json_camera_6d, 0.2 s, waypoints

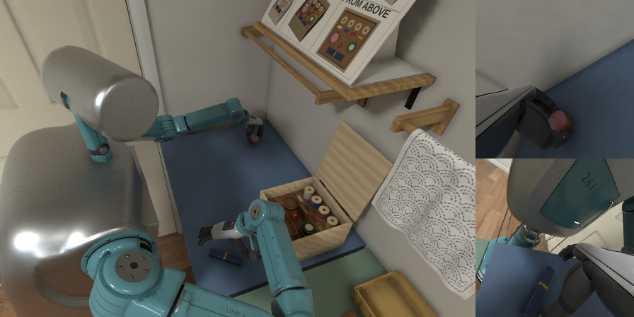R -38 268 830, -1 75 66, -95 -22 23, 96, tips 16 -29 113, 21 120 115, 4 120 117. L 75 -90 1276, 1 73 68, -74 47 -48, 37, tips 15 -22 124, 21 -74 125, 4 -75 125. Base. Camera 807, 2 -75 -67
{"right": {"position": [-0.038, 0.268, 0.830], "rotation": [-0.315, 0.624, -0.715, -0.949, -0.219, 0.228], "gripper": 0.096, "thumb": [0.016, -0.029, 0.113], "index": [0.021, 0.120, 0.115], "middle": [0.004, 0.120, 0.117]}, "left": {"position": [0.075, -0.090, 1.276], "rotation": [0.674, 0.500, -0.544, -0.739, 0.468, -0.485], "gripper": 0.037, "thumb": [0.015, -0.022, 0.124], "index": [0.021, -0.074, 0.125], "middle": [0.004, -0.075, 0.125]}, "base": [0.000, 0.000, 0.000]}

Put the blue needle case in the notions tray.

{"right": {"position": [-0.038, 0.275, 0.836], "rotation": [-0.316, 0.625, -0.714, -0.949, -0.219, 0.229], "gripper": 0.096, "thumb": [0.015, -0.027, 0.114], "index": [0.021, 0.117, 0.118], "middle": [0.004, 0.119, 0.118]}, "left": {"position": [0.075, -0.090, 1.276], "rotation": [0.674, 0.500, -0.544, -0.739, 0.467, -0.486], "gripper": 0.022, "thumb": [0.016, -0.036, 0.121], "index": [0.020, -0.064, 0.123], "middle": [0.004, -0.070, 0.124]}, "base": [0.000, 0.000, 0.000]}
